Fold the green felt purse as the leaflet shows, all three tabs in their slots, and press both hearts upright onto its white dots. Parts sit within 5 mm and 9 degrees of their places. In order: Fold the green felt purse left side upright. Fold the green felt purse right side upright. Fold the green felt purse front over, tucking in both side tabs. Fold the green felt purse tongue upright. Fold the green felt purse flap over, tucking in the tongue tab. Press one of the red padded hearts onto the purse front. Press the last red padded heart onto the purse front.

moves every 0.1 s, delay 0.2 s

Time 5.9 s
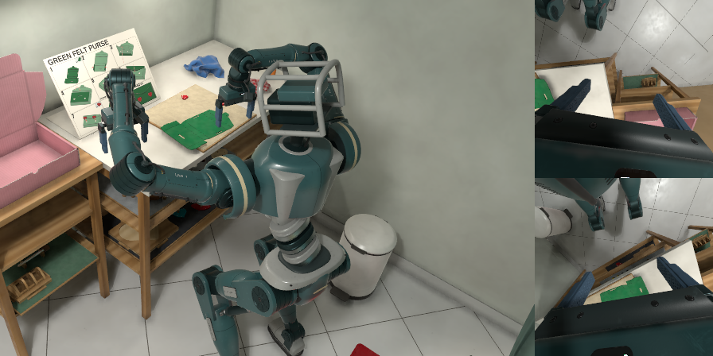C539 R505722591501600500420500440110e565678633 L428724545500600500420500441110e448689475

B529472535
B527474533
B525476531
B524477530
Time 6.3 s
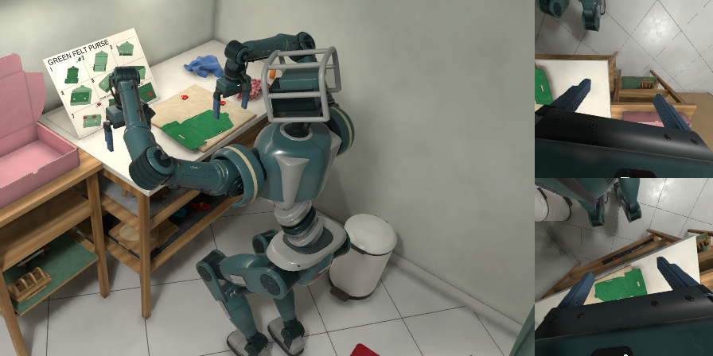C539 R502722603501600500427500431110e556678652 L430724549500600500427500432110e457689481

B523478528
B522479526
B520481524
B519482523
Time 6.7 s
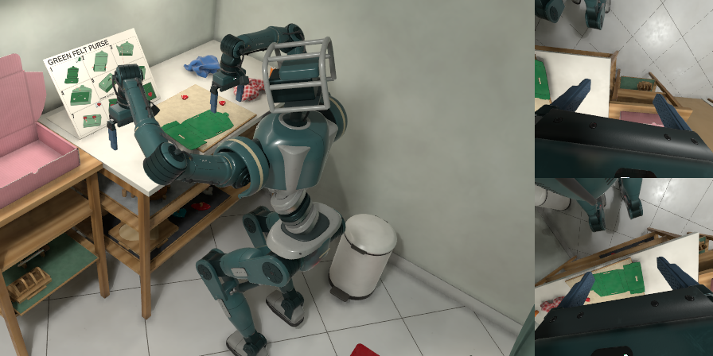C539 R498722612501600500434500425110e548678666 L431724552500600500433500426110e465689487

B517483521
B516485519
B514486517
B512488515
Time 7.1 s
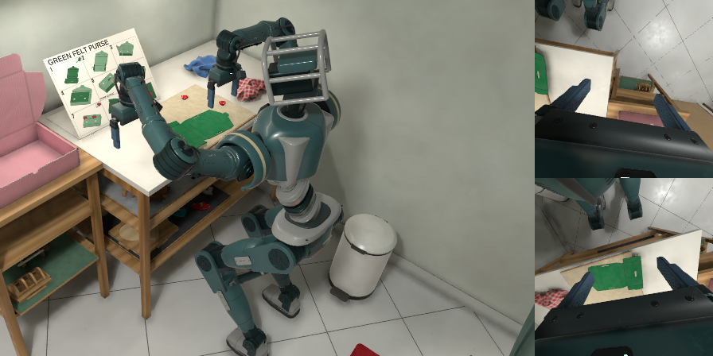C539 R494722619501600500439500421110e540678677 L432724555500600500438500421110e470689493

B511489513
B509491511
B507493509
B505495507
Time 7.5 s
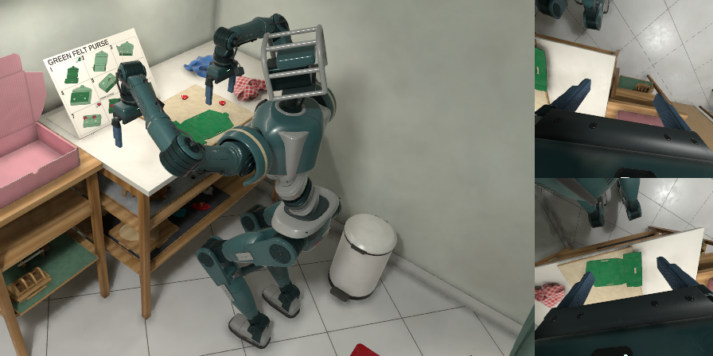C539 R492722624501600500442500418110e534678683 L432724556500600500442500419110e473689496

B504496505
B503498503
hold
hold
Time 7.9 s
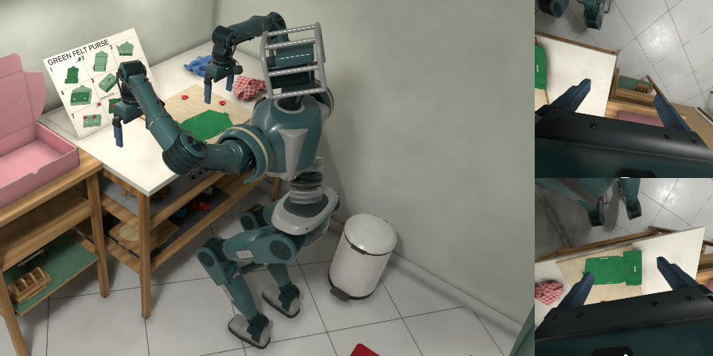C539 R490722626501600500444500417110e532678686 L432724557500600500443500418110e474689498

hold
hold
hold
R501505506497506500480 L505513496506500496500e500518488
R501510512494513499500 L510525493511500492500e501534478
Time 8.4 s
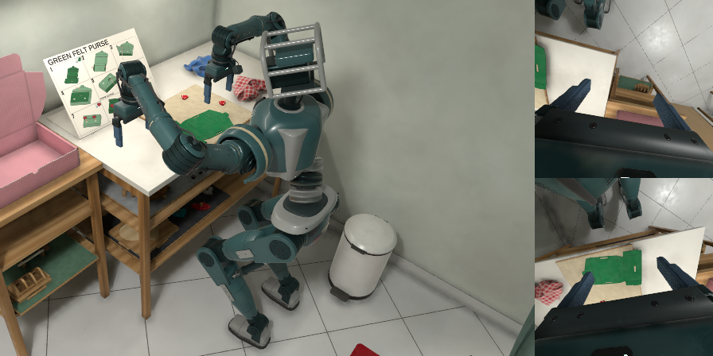C539 R490722626501600500444500417110e531678687 L432724557500600500443500418110e474689498

R500511513494514499500 L511527493512500491500e499541479
R501509512495512500500 L510523495511500492500e498543483
R501509512495511500500 L510522496510500493500e501538486
R500508511495511499500 L509521497509500493500e512515488
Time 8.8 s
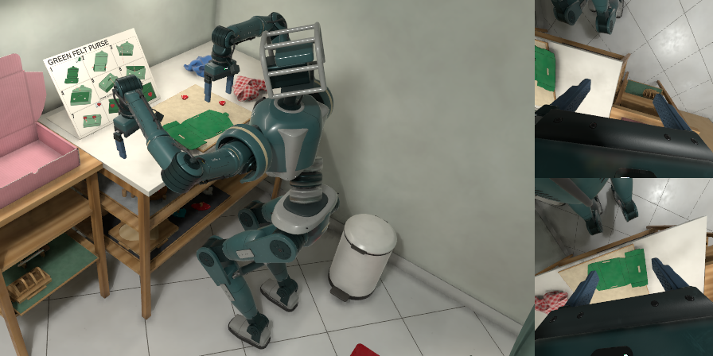C539 R490725629501600493433496426090e534681692 L435732554509599513444516418110e475701491

R500510513494514499500 L511524503509496492490e519498490
R501515520491520499500 L514530520508488491500e514496493
R501517523490522500500 L514529532506484492500
R501512517493515500500 L509517527502487496500
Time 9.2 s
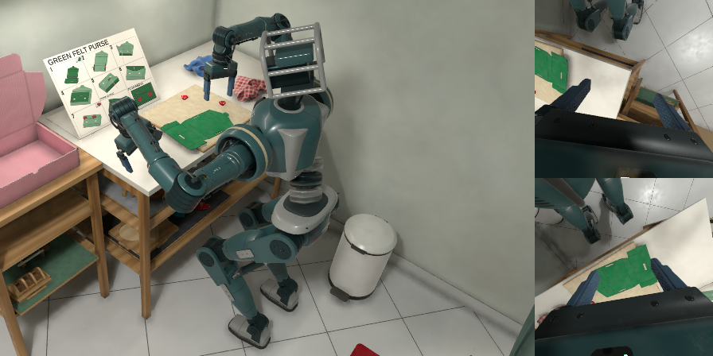C539 R490728634501599487422492438090e538684699 L439740554518595526447532421110e479710486

R500507509496509500500 L504506518499491499500
R500505506497507499500 L501502515498493500500
R500505507497507499500 L501502516498494500500
R500505507497506500500 L501502516498494500500
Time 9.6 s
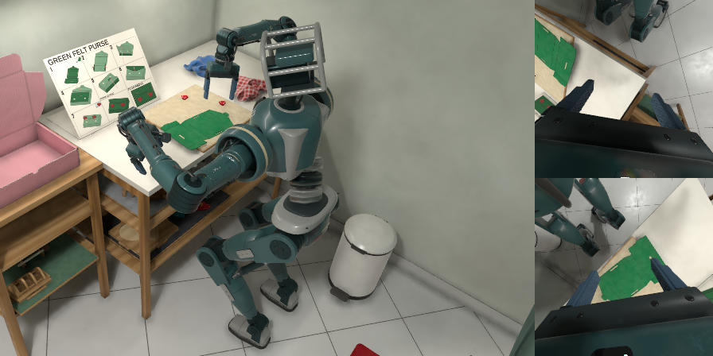C539 R491735642496597475408487463090e546690708 L444750565519591536468541414100e478711486

R500505507497506500500 L502503515498494499500
R500505507497507500500 L502503515497495499500
R500506508496508500500 L501503517497493500500
R499508510495510500500 L500504523497489500500
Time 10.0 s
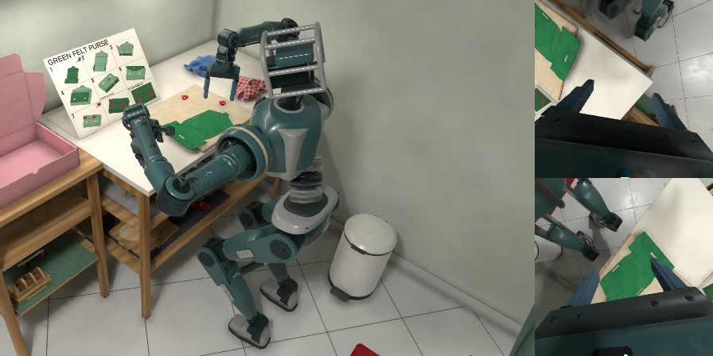C539 R491737645494595471405486473090e549692711 L444751572516592535476538411100e470718489

R500509512495512500500 L503502528496489500500
R500509513495512499500e516506508 L504503530496489500500
R500510514494513499500 L504504531495488500500e476510538
R500513520491519499500 L505506542493483499500e474498543
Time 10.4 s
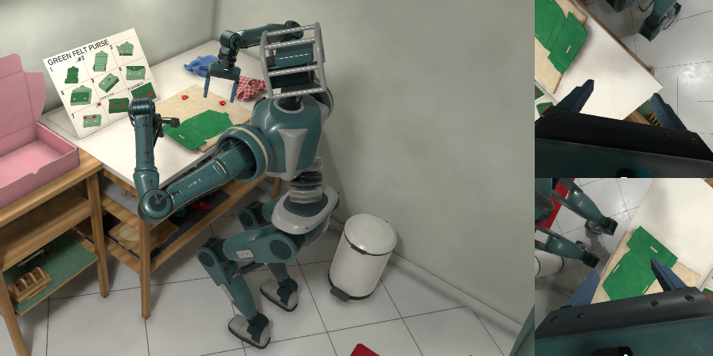C539 R490740649489593465402485489090e554696715 L444753582512594532489533406100e454742504

R500518526489524499500 L507507555492478499500e472487553
R499520529488526499500 L508508561492475500500e474478558
R499521529488528499500 L508508562491474500500e479470563
R499522530488528499500 L507508561491475499500e486467563
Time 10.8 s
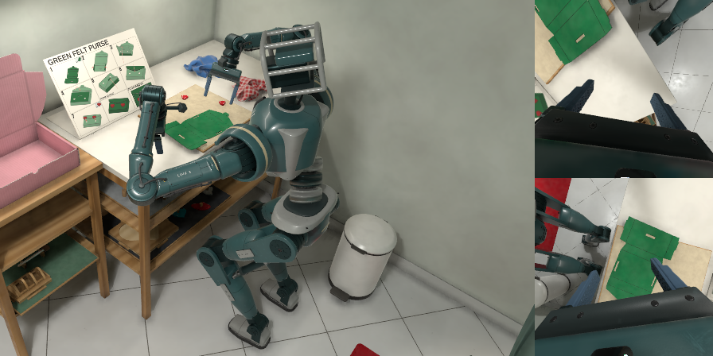C539 R490746658481589458402487518090e564701720 L446755600507597524513523404100e442742523

R499526529488526500500 L508508560492475499500e493469564
R499537523491520500500 L508509560492475499500e501471564
R500544514495512500500 L508511558492476499500e508479566
R500541507498506500500 L506522547494480500500e510496553
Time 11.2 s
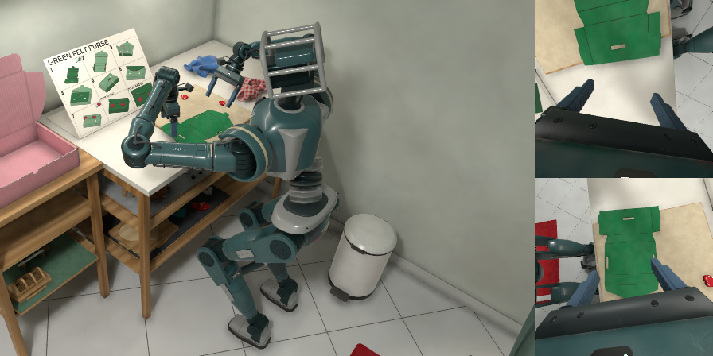C539 R489756670464581454418497558090e578711724 L449759627501599511549509413100e435729551

R500530502499502500500 L505534533496486500500e508511534
R500516500 L502536517499493499500e504516515
L501530506
L500517500
